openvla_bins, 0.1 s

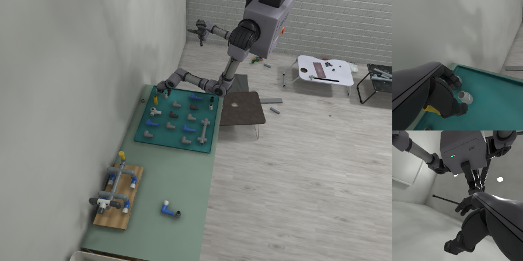R -14 -678 1717, -72 12 -69, 68 -10 -73, 73, tips 15 3 124, 25 91 125, 5 91 125, -11 40 66, -27 38 59. L -220 -270 1858, -3 57 82, 77 54 -35, 40, tips 15 -19 124, 23 -73 126, 5 -74 125, -11 -40 66, -27 -38 60. Base. Camera 1428, 3 -57 -82

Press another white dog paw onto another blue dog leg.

128 128 128 128 128 128 194 128 128 128 128 128 128 128 128 128 128 128 128 128 128 128 128 130 130 128 128 128 84 128 127 128 128 130 128 128 129 128 128 128 128 128 128 128 128 128 128
